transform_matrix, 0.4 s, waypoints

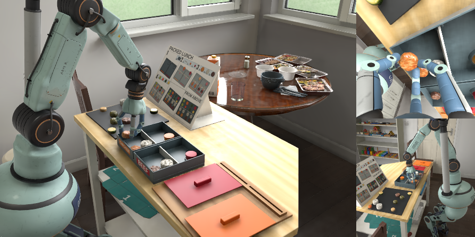R 254 200 70, -17 -9 -98, 81 -58 -9, 30, tips 0 -45 147, 11 6 148, -10 7 147. Base. Camera 196 -1033 752, 18 88 -45, 98 -20 0
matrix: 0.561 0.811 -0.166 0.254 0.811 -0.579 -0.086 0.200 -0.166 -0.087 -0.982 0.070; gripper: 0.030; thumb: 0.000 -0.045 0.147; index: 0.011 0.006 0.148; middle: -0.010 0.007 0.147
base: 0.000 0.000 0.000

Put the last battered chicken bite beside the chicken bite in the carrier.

matrix: 0.567 0.807 -0.166 0.255 0.807 -0.584 -0.084 0.200 -0.165 -0.087 -0.982 0.043; gripper: 0.015; thumb: 0.000 -0.039 0.147; index: 0.006 0.003 0.145; middle: -0.005 0.003 0.144
